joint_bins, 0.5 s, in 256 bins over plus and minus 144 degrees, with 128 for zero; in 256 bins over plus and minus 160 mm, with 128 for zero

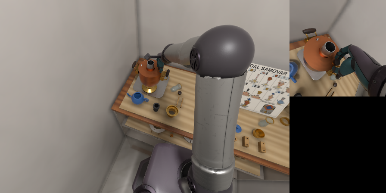R joints -34 36 -7 95 4 13 1, 567 288 251, -1 -1 -100, 91 42 -2, 29, tips 15 25 125, 24 69 126, 7 69 126, -10 40 61, -22 40 55. Torso joints 748. Base. Camera 6 179 858, 48 18 -86, 35 -94 0

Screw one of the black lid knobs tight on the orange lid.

136 129 136 127 136 130 108 78 128 128 128 128 128 128 128 128 128 128 128 130 129 128 129 128 128 128 128
